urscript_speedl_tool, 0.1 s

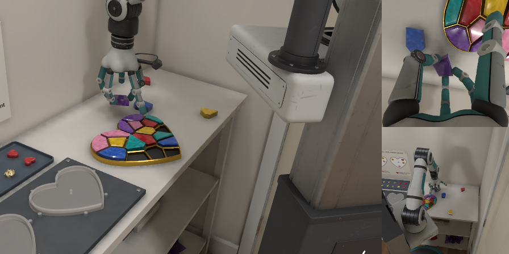R -141 477 989, -1 100 0, -91 0 -42, 39, tips 0 -29 146, 103 -33 138, 14 19 146, -18 25 146, -101 -33 139. Base. Camera 535, 6 48 87, 99 -12 0

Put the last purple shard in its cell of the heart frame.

speedl(in_tool([0.264, 0.026, 0.000, 0.00, -0.02, -0.19]), a=5)
rq_move(215)
set_thumb([0.000, 0.000, 0.000])
set_index([0.000, 0.000, 0.000])
set_middle([0.000, 0.000, 0.000])
set_ring([0.000, 0.000, 0.000])
set_little([0.024, 0.006, 0.012])
set_base([0.000, 0.000, 0.00])
